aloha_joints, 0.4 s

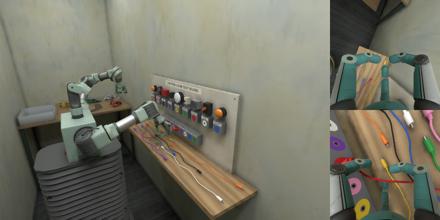R joints 107 0 -111 75 -136 123 91, 580 -64 48, 27 -51 -81, -36 73 -58, 52, tips 0 -41 140, 17 9 133, -37 21 144. L joints 158 57 -130 104 -140 134 40, 434 480 288, 29 51 -81, 40 70 59, 21, tips 0 19 133, 16 -9 133, -16 -9 133. Torso joints 217. Base. Camera 1 -1140 640, 44 84 -31, 88 -48 -4
[2.763, 0.989, -2.269, 1.812, -2.439, 2.332, 0.700, 0.15, 0.000, 0.019, 0.133, 0.016, -0.009, 0.133, -0.016, -0.009, 0.133, 1.874, -0.005, -1.935, 1.314, -2.381, 2.154, 1.594, 0.37, 0.000, -0.041, 0.140, 0.017, 0.009, 0.133, -0.037, 0.021, 0.144, 0.217, 0.000, 0.000, 0.000]

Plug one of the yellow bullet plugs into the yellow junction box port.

[2.766, 0.987, -2.268, 1.815, -2.439, 2.335, 0.702, 0.15, 0.000, 0.019, 0.133, 0.017, -0.009, 0.133, -0.016, -0.009, 0.133, 1.877, -0.030, -1.943, 1.286, -2.378, 2.141, 1.550, 0.27, 0.000, -0.037, 0.139, 0.016, 0.010, 0.132, -0.020, 0.012, 0.132, 0.217, 0.000, 0.000, 0.003]
